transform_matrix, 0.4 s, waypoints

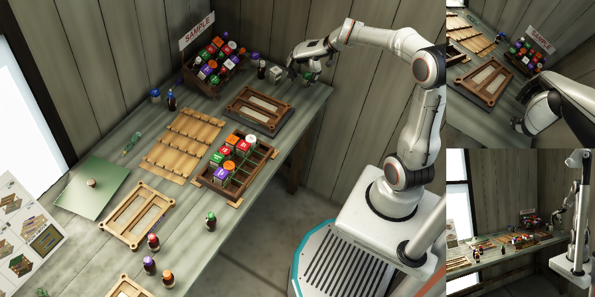R 545 -266 138, 0 -4 -100, 100 3 0, 46, tips 21 33 177, 34 99 178, 9 100 178, -14 57 94, -30 55 85. Base. Camera 104 950 1288, 35 -52 -78, -84 -55 -1
matrix: -0.026 1.000 0.000 0.545 0.999 0.026 -0.035 -0.266 -0.035 -0.001 -0.999 0.138; gripper: 0.046; thumb: 0.021 0.033 0.177; index: 0.034 0.099 0.178; middle: 0.009 0.100 0.178; ring: -0.014 0.057 0.094; little: -0.030 0.055 0.085
base: 0.000 0.000 0.000

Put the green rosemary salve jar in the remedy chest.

matrix: -0.171 0.985 0.034 0.563 0.968 0.174 -0.181 -0.374 -0.184 0.002 -0.983 0.113; thumb: 0.021 0.032 0.176; index: 0.034 0.100 0.178; ring: -0.014 0.056 0.093
